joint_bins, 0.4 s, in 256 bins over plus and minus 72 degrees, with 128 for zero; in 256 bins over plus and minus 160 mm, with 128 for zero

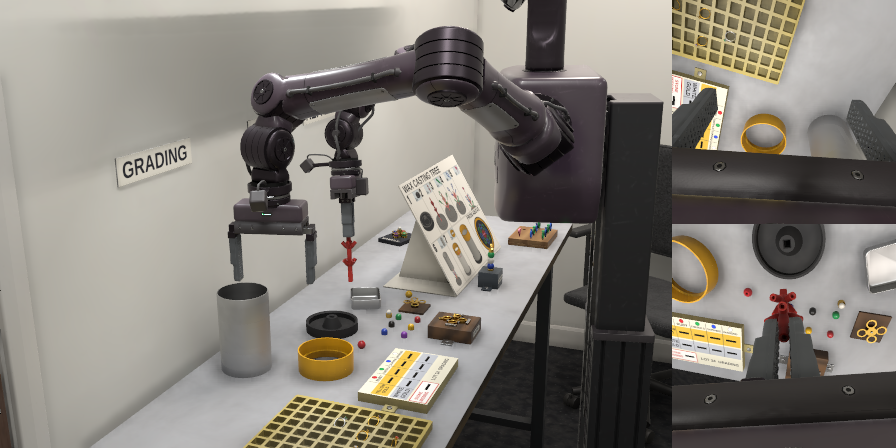R joints 105 28 -103 104 -72 17 -11, 445 -39 220, -6 16 -98, -3 -99 -16, 9. L joints 142 53 -148 95 -75 27 -150, 485 397 272, -1 0 -100, 100 0 -1, 110. Torso joints 821. Base. Camera 134 1566 696, 20 -94 -27, -98 -20 -2

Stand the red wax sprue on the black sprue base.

128 104 114 109 131 125 129 14 128 128 128 129 128 128 129 255 128 128 128 128
